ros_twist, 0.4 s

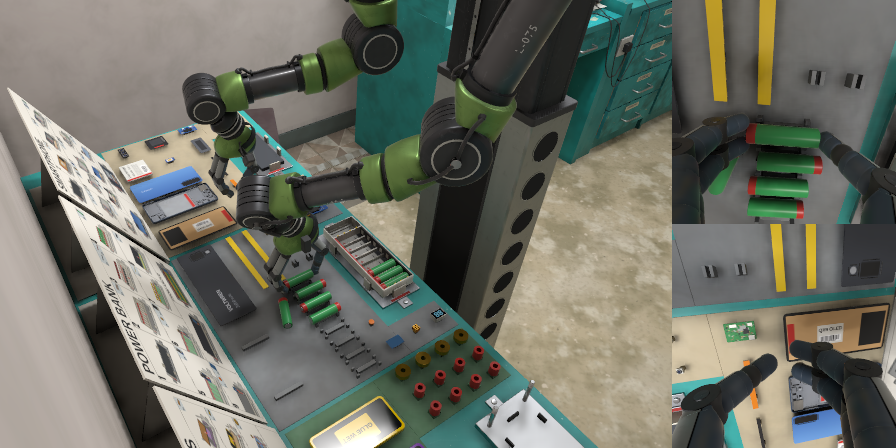R 322 -314 891, 14 -1 -99, 99 1 14, 11, tips 0 -15 145, 12 14 146, -12 14 147. L 314 -55 832, 0 0 -100, -100 1 0, 60, tips 0 38 146, 12 -39 147, -12 -39 147. Base. Camera 695 623 1670, -42 -61 -67, -83 56 2

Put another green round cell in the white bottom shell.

right_twist: {linear: {x: 0.000, y: 0.000, z: 0.000}, angular: {x: 0.00, y: 0.00, z: 0.00}}
right_gripper: {position: 0.011}
right_thumb: {thumb_x: 0.000, thumb_y: 0.000, thumb_z: 0.000}
right_index: {index_x: 0.000, index_y: 0.000, index_z: 0.000}
right_middle: {middle_x: 0.000, middle_y: 0.000, middle_z: 0.000}
left_twist: {linear: {x: -0.122, y: 0.040, z: 0.073}, angular: {x: 0.00, y: 0.00, z: 0.00}}
left_gripper: {position: 0.045}
left_thumb: {thumb_x: 0.000, thumb_y: 0.000, thumb_z: 0.000}
left_index: {index_x: 0.000, index_y: 0.000, index_z: 0.000}
left_middle: {middle_x: 0.000, middle_y: 0.002, middle_z: 0.000}
cmd_vel: {linear: {x: 0.000, y: 0.000}, angular: {z: 0.000}}
